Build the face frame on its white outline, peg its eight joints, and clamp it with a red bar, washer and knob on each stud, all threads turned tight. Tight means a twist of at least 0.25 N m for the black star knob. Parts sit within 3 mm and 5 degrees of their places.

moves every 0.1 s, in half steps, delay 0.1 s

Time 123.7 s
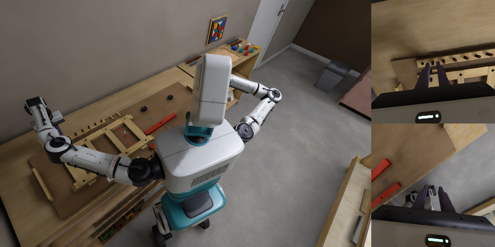C549 R561709458500600500600500502035e633657440 L350731402500600500572500569022e399661346

L500512500
L500504500
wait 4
L500500500500500500478
hold
hold
hold
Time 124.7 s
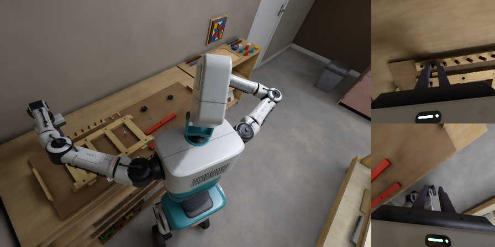C549 R562709458500600500600500502035e633657440 L349735402500600500572500569022e399663346

hold
hold
L500494500
L500484500
L501466498
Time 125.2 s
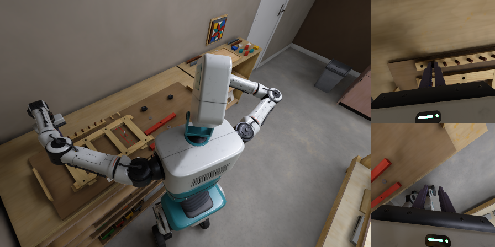C549 R562709458500600500600500502035e633657440 L349734402500600500572500569009e399662346

L503446497
L513440485
L527444468
L544458448
L561478430e497496391
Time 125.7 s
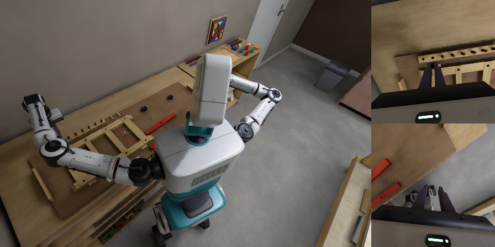C549 R562709458500600500600500502035e633657440 L354720398499600500572501569009e397657333

L573492416
L579498410
L579500408
L579502408
L580502406
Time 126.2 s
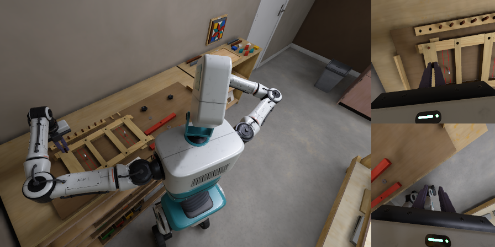C549 R562709458500600500600500502035e633657440 L372718377498600501572501569009e400662307

L582502406
L576506413
L564518424
L551530444
L533540462
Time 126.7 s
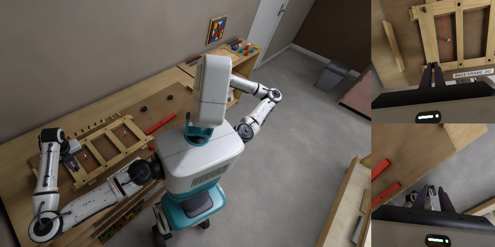C549 R562709458500600500600500502035e633657440 L392719353498600501572501569009e412673283

L518540480
L506532493
L501520498
hold
hold
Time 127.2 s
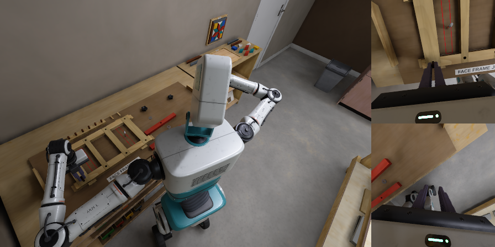C549 R562709458500600500600500502035e633657440 L397729347500600500572500569009e418676276

hold
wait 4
L500502500
L499504502
L501508502
L502508501
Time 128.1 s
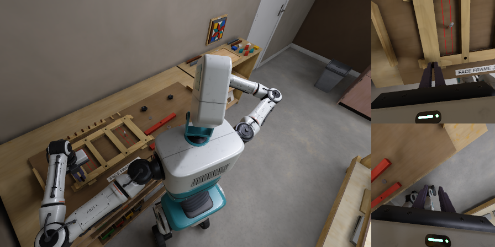C549 R562709458500600500600500502035e633657440 L397729348500600500572500569009e418675277

L500510500
L500510500
L500510500
L500510500
L500510500
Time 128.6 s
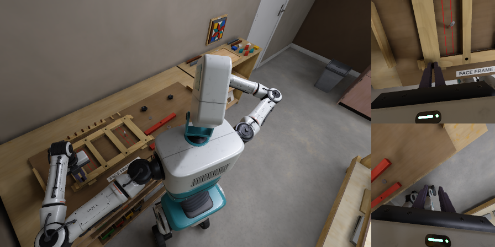C549 R562709458500600500600500502035e633657440 L397732348500600500572500569009e418675276

L500510500
L500510500
L500510500
L500508500
hold
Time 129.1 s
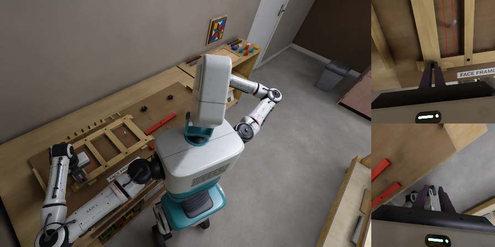C549 R562709458500600500600500502035e633657440 L397735348500600500572500569009e418675276

hold
L500500500500500500510
hold
hold
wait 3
L500498500
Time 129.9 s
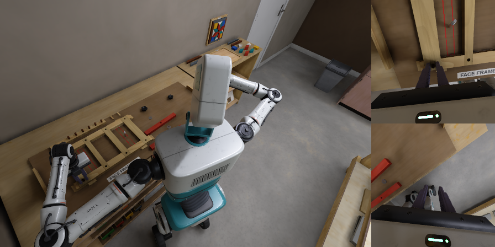C549 R562709458500600500600500502035e633657440 L397735348500600500572500569019e418675276

L500490500
L500478500
L496462505
L490452514500500500503
L481454530
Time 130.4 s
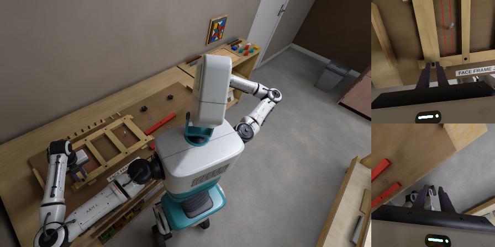C549 R562709458500600500600500502035e633657440 L396727349500600500572500569019e416674278

L468462549
L454476570
L445490586
L441500592500500500500
L439502593
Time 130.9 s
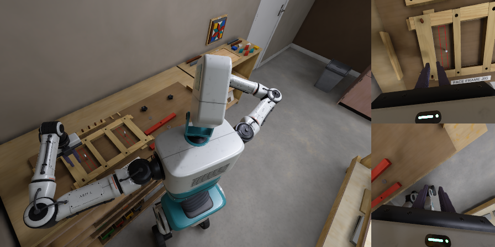C549 R562709458500600500600500502035e633657440 L384721369501600500572500569022e403666298

L437502595e469468597
L436500596e477464597
L435500594
L437502593
L441508587
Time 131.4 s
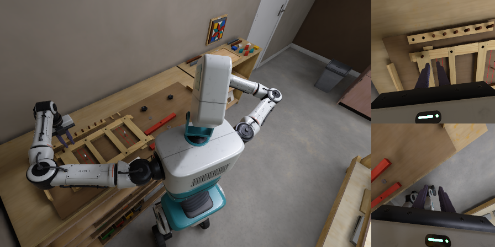C549 R562709458500600500600500502035e633657440 L366721395501600499572500569022e397658327

L447514581
L458528561
L470542540
L482548520
L492546506
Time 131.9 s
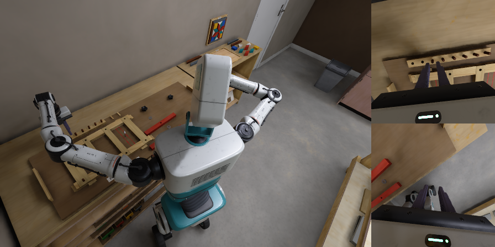C549 R562709458500600500600500502035e633657440 L357728409501600500572500569022e399660347

L498532501
L498518499
hold
hold
hold
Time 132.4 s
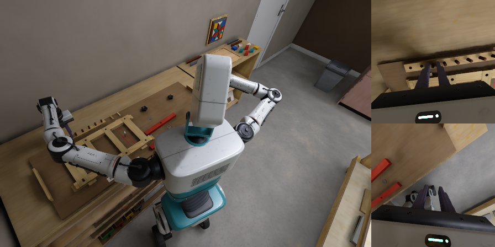C549 R562709458500600500600500502035e633657440 L357735409500600500572500569022e399663348

L500500500
hold
hold
L500500500500500500478
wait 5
L500494500
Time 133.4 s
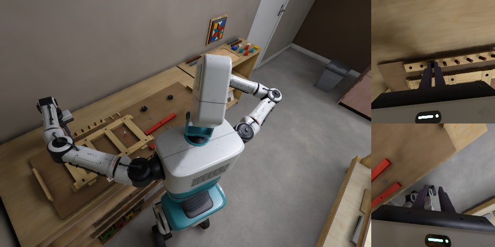C549 R562709458500600500600500502035e633657440 L357735409500600500572500569009e399663347

L500484500
L504468501
L508450500e501472496
L525444499
L549450495
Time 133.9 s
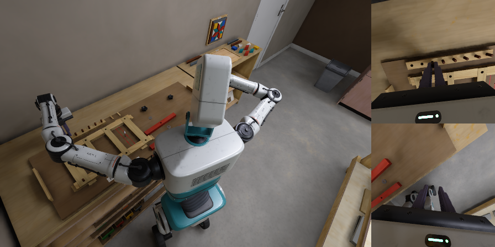C549 R561709458500600500600500502035e633657440 L358726410500600500572500569009e399658345

L568470496
L580494495
L576516494
L557530495
L534534497
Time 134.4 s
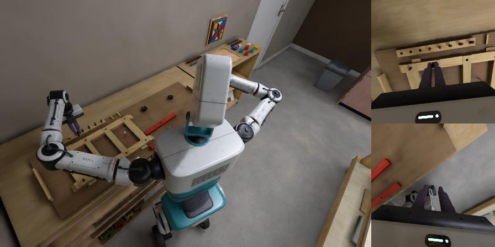C549 R562709458500600500600500502035e633657440 L377723408499600500572501569009e397658335

L515528500
L502520501
hold
L500502500
hold
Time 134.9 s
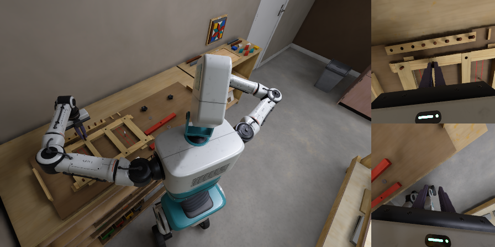C549 R562709458500600500600500502035e633657440 L380728408500600500572500569009e397660335

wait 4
L500502500
L500504500
L500506500
L500508500
L500510500
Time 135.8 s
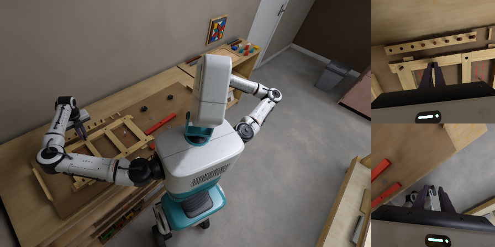C549 R562709458500600500600500502035e633657440 L380730408500600500572500569009e397660335

L500512500
L500512500
L500510500
L500508500
L500510500
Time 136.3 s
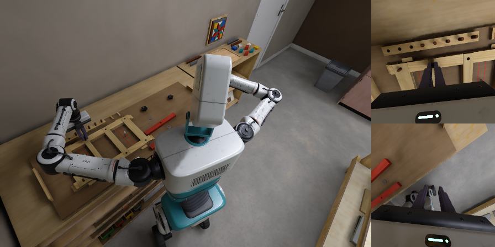C549 R562709458500600500600500502035e633657440 L380732408500600500572500569009e397661335

L500510500
L500510500
L500508500
hold
hold
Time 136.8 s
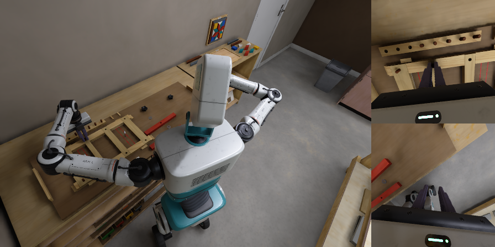C549 R562709458500600500600500502035e633657440 L380735408500600500572500569009e397662335

L498500499500500500510
hold
L500500500
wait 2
L500490500
L500478500
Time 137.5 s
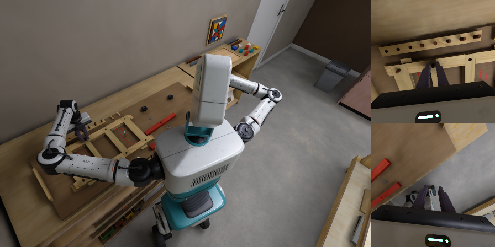C549 R562709458500600500600500502035e633657440 L380734408500600500572500569019e397662335

L498460501e501482502
L493448504500500500503e502476507
L475446514
L459456522
L446480529
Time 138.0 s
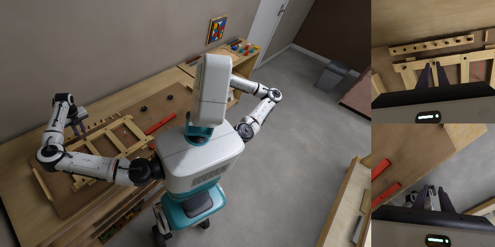C549 R562709458500600500600500502035e633657440 L376722410500600500572500569022e398657339

L441506532
L451532526
L468550518
L483554508
L493548502
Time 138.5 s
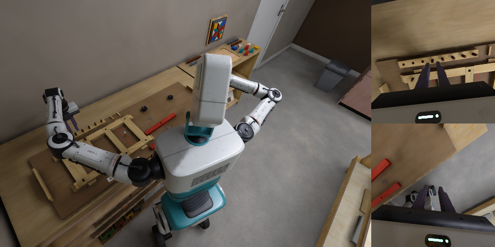C549 R562709458500600500600500502035e633657440 L364728416501600500572500569022e400661351

L500532500
L500516500
L500506500
hold
hold
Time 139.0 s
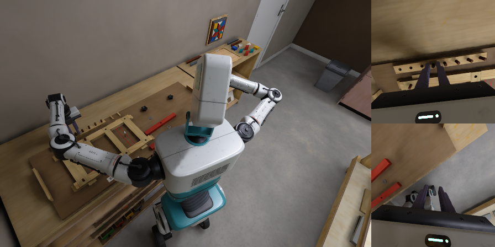C549 R562709458500600500600500502035e633657440 L364734416500600500572500569022e400663351

hold
L500500500
hold
hold
L500500500500500500478
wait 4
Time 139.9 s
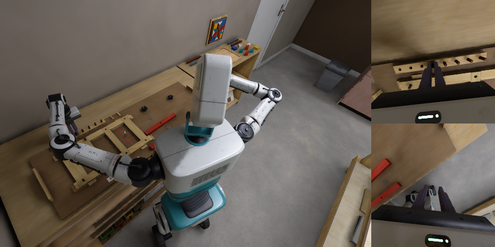C549 R562709458500600500600500502035e633657440 L364734416500600500572500569009e400663351

hold
L500494500
L500484500
L501468498
L505452495e500474494
L516446486
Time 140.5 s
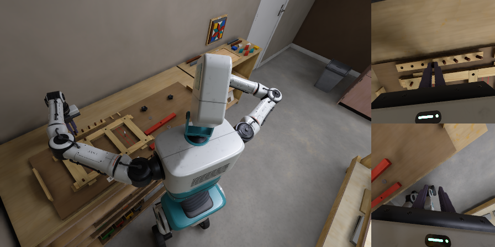C549 R561709458500600500600500502035e633657440 L364728416500600500572500569009e400659350

L533450470
L552464454
L569482438
L580494429499500498500
L587498425
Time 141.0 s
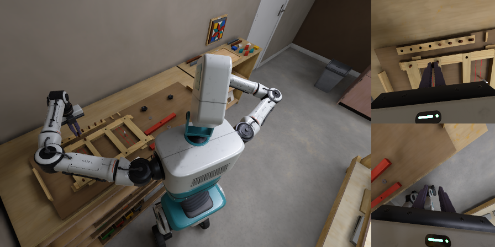C549 R562709458500600500600500502035e633657440 L377720404499600501572501569009e398657334

L590500423
L588500421
L588500423
L588502423
L584506428
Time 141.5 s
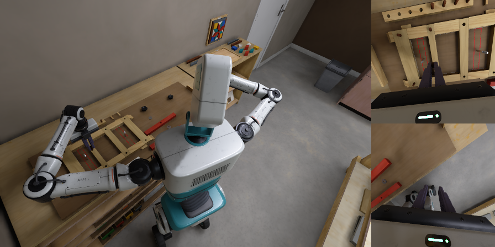C549 R562709458500600500600500502035e633657440 L401719383499600501572500569009e399662310

L576512434
L561522446
L544532462
L525534478
L510528492
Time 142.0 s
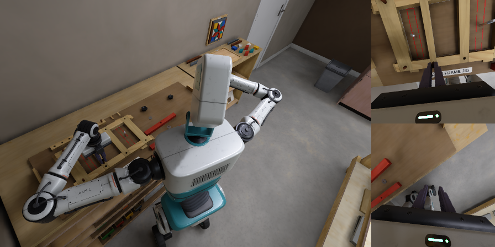C549 R562709458500600500600500502035e633657440 L418726368500600500572500569009e404667295

L502518499
L500508500
hold
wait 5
L499502502
L499504502
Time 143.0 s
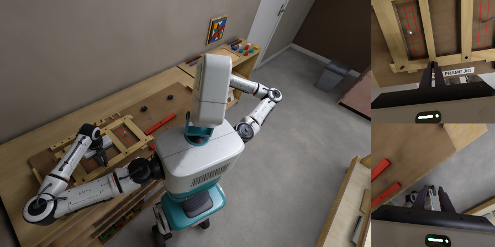C549 R562709458500600500600500502035e633657440 L418728368500600500572500569009e405667295

L500508500
L500510500
L500510500
L502510501
L502510501
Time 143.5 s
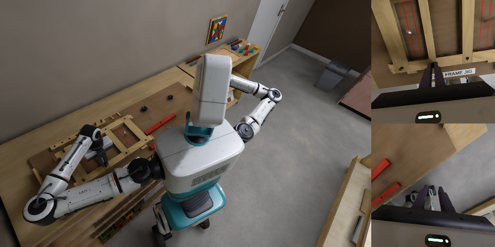C549 R562709458500600500600500502035e633657440 L418730368500600500572500569009e405667295

L500510500
L500510500
L500510500
L500510500
L500510500
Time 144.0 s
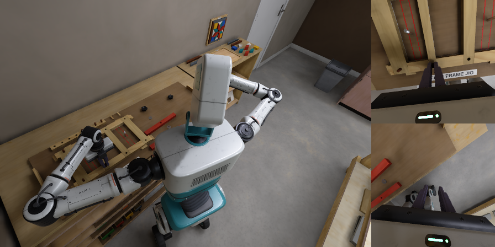C549 R562709458500600500600500502035e633657440 L419733368500600500572500569009e405667295

L500508500
hold
hold
L500502500500500500510
hold
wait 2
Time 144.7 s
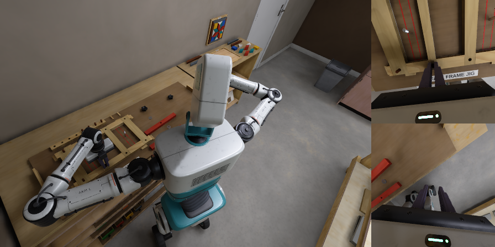C549 R562709458500600500600500502035e633657440 L419734368500600500572500569009e405667295

hold
hold
L499494502
L498488501
L495480503
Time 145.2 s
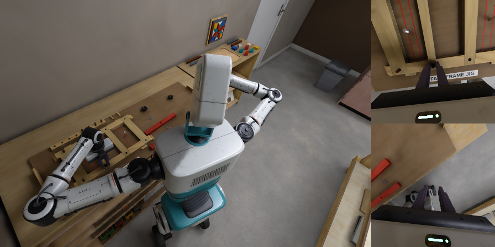C549 R562709458500600500600500502035e633657440 L418734369500600500572500569019e405667295

L491472510
L480470526500500500503
L463474544
L446482562
L434492575
